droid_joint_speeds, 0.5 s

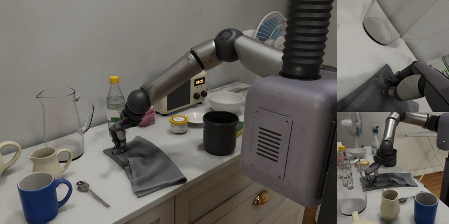R joints 106 10 49 83 -108 -43 84, 582 34 21, -4 0 -100, 100 7 -4, 0, tips 14 30 106, 18 44 106, 3 42 107, -10 39 102. Torso joints 722. Camera -201 529 516, 69 -62 -38, -67 -74 0

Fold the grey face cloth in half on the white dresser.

[0.14, 0.09, 0.00, 0.23, -0.48, -0.07, 0.43, 1.00, 0.000, 0.000, 0.000, 0.000, 0.000, 0.000, 0.000, 0.000, 0.000, 0.000, 0.000, 0.000, -0.001]
